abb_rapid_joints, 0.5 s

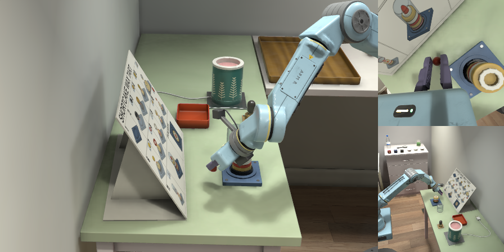R joints -18 57 23 78 117 -63 130, 704 253 66, 59 -34 -74, -50 -87 0, 18. Torso joints 491. Camera 753 1462 782, 1 -89 -46, -100 -2 1
MoveAbsJ [-18.5,57.5,22.6,77.8,117.4,-63.3,130.2], vmax, fine, tool0;
g_MoveTo 17.5;
Set_torso [490.9];

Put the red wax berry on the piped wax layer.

MoveAbsJ [-11.9,43.3,24.7,101.3,104.8,-52.8,132.8], vmax, fine, tool0;
g_MoveTo 16.6;
